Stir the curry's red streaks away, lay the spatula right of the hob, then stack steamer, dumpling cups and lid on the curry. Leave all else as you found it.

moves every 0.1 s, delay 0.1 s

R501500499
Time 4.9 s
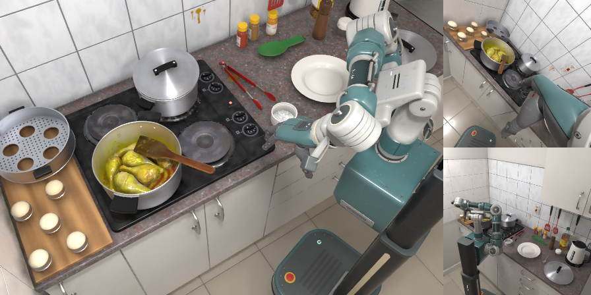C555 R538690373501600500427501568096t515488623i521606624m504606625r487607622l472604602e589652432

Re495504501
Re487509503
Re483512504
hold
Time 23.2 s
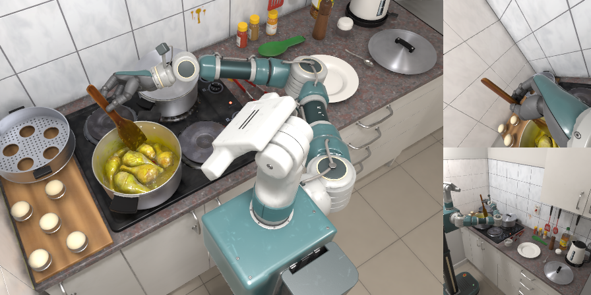C555 R429693416445528421418500557002t517538624i524556625m509555624r490543556l478542551e558694439

hold
hold
hold
hold
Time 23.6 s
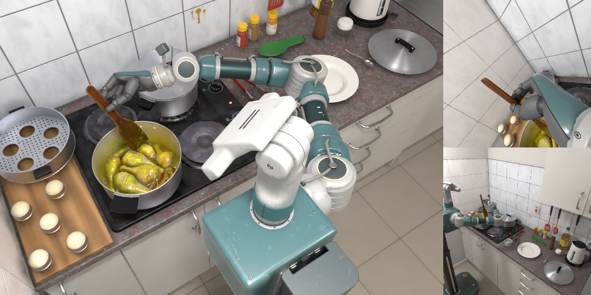C555 R429693416445528421418500557002t517539624i524556625m509555624r490543556l478542551e558694439

hold
hold
hold
hold
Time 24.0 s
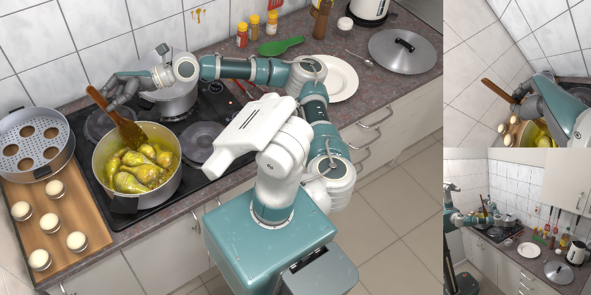C555 R429693416445528421418500557002t517539624i524556625m509555624r490543556l478542551e558694439

hold
hold
hold
hold
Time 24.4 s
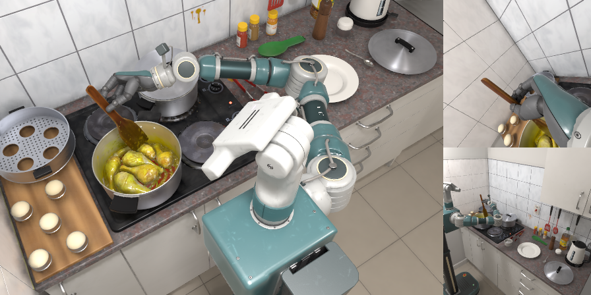C555 R429693416445528421418500557002t517539624i524556625m509555624r490543556l478542551e558694439

hold
Rt500530486i497488495m496483491
hold
hold
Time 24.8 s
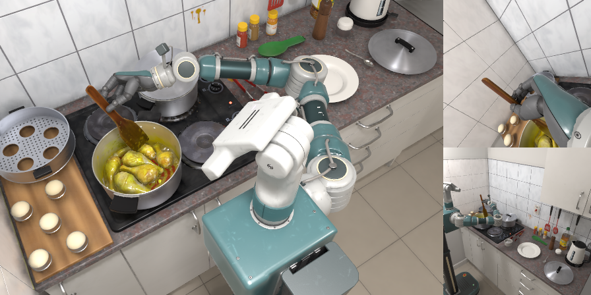C555 R429693416445528421418500557002t515539624i523556625m505555625r490543556l478542551e558694439

Ri498487494m500486492
hold
Rt502530485m502488493
hold
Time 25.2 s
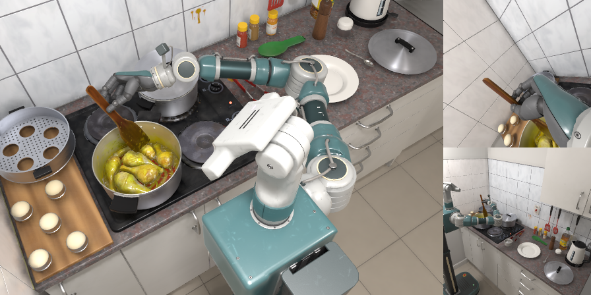C555 R429693416445528421418500557002t515538624i524556625m502555625r490543556l478542551e558694439

hold
Rt501529486i497488495m501485492
hold
Rm498483491
